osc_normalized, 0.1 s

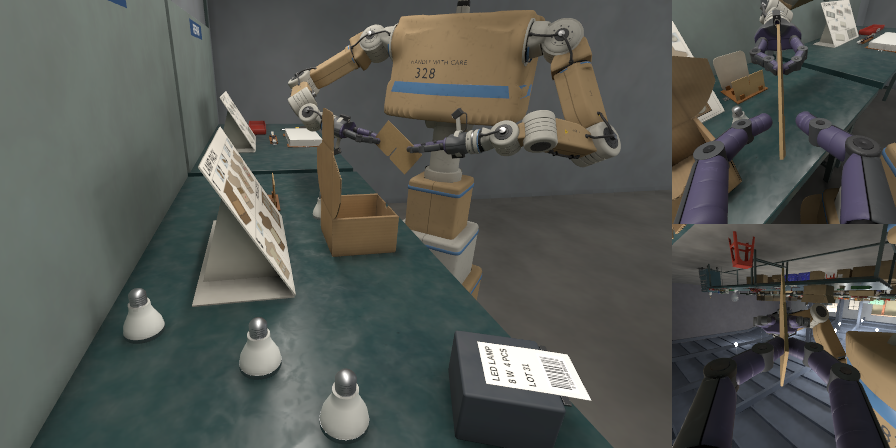R 299 -112 219, -4 98 -19, -100 -4 0, 0, tips 0 -5 145, 0 7 146. L 296 6 212, 0 -97 -22, -100 1 -1, 21, tips 0 19 146, 0 -19 147. Base. Camera 1290 410 422, -77 -51 -39, -56 83 2

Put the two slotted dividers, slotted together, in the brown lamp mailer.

[0.000, 0.000, 0.000, 0.000, 0.000, 0.000, 1.00, 0.000, 0.000, 0.000, 0.000, 0.000, 0.000, 0.000, 0.000, 0.000, 0.000, 0.000, 0.000, 0.82, 0.000, 0.000, 0.000, 0.000, 0.000, 0.000, 0.000, 0.000, 0.000]
